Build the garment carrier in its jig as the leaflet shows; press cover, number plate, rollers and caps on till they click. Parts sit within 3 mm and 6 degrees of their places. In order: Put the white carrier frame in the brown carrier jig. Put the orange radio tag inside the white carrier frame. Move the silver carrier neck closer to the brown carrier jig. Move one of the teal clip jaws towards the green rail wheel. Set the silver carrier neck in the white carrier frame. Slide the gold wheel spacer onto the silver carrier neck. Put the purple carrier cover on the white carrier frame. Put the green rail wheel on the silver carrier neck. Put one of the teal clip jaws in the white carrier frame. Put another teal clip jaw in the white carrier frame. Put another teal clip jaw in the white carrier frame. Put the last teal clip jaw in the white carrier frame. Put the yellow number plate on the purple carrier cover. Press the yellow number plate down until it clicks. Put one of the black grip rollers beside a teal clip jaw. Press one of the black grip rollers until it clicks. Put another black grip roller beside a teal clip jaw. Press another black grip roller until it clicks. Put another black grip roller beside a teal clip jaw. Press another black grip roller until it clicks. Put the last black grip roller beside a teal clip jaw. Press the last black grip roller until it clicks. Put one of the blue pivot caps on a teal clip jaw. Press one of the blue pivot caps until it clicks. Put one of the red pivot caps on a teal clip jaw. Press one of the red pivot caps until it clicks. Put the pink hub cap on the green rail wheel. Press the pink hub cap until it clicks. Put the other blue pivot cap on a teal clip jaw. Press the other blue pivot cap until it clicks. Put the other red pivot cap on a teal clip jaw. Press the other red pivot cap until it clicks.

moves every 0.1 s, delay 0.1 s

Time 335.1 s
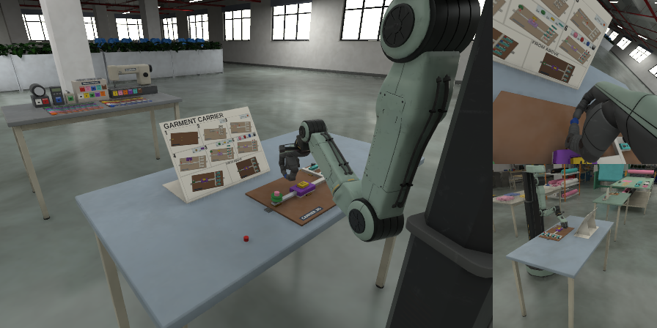C524 R541627503499600503475497597002t523540628i525569631m508554576r487552568e574601396

R554501533
R555501531
R555501528501499499500
R546502522
R532503514
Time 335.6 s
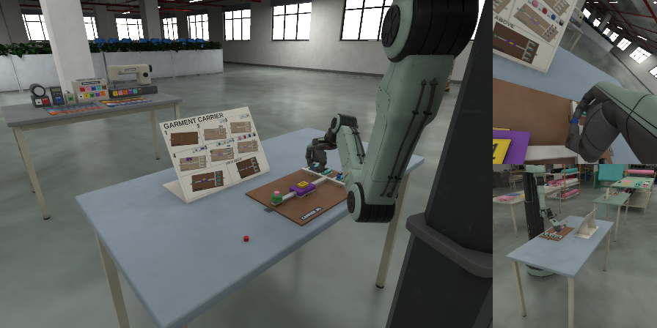C524 R571627521498600504473496596002t523540628i525569631m508554576r487552568e578598410

R517503507
R505501502500500500500
hold
hold
hold
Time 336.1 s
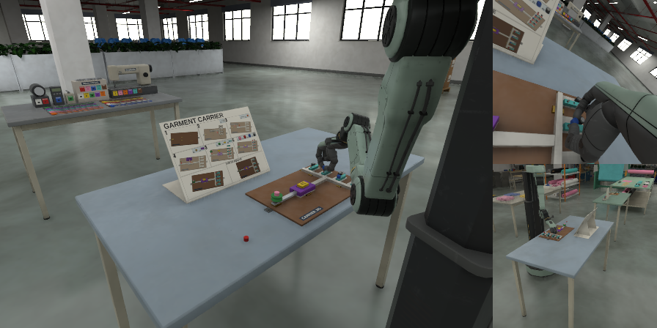C524 R580628525498600504472496596002t523540628i525569631m508554576r487552568e581597414

hold
R499500500
hold
R499500500
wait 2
R500503499
R500505499
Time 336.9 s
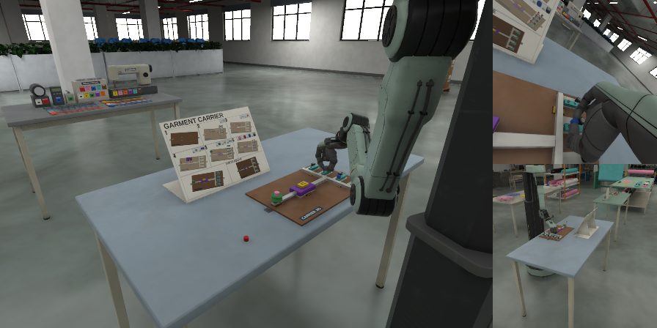C524 R580628525498600504472496596002t523540628i525569631m508554576r487552568e580597414

R500506499
R500506499
R500505500
R500504500
R500503500
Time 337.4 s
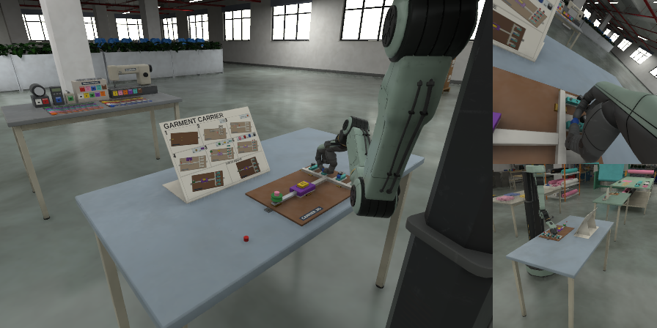C524 R580631525498600504472496596002t523540628i525569631m508554576r487552568e580598413

hold
hold
hold
R500499500t501503499i500497499
Rt500499500i500499500
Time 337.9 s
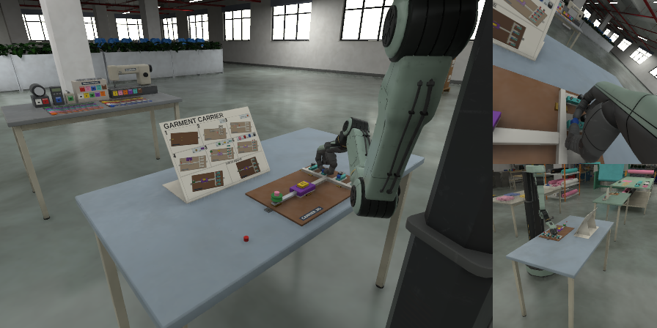C524 R580632525498600504472496596002t523540629i525569631m508554576r487552568e580598413

Ri500501500
Rt500499500
Rt500499500i500501500
Ri500501500
Rt500495499i499506499m500500501r500500501
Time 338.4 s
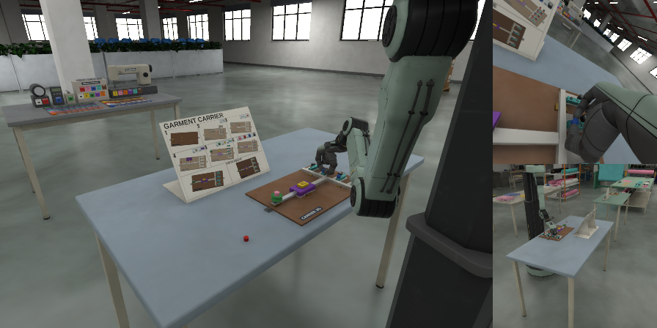C524 R580632525498600504472496596005t523538629i525571631m508554576r487552568e580598413

R500499500t500495500i499507499m500499506r500498505
R500495500t500497500m500498509r500499506
R500491500t500500501m500498509r500499506
R500490499m500500507r500499506
R501492497t500501500m500501505r500498505
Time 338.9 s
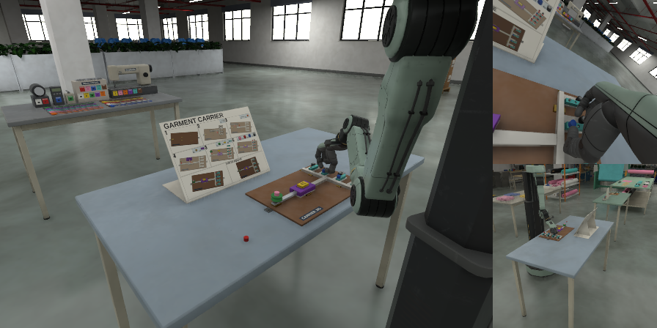C524 R580629525499600504472496596011t522534629i524578630m508552585r487551574e580598414

R505496492r500498504
R507500488
R505503491
R502505497r500500501
R500508500
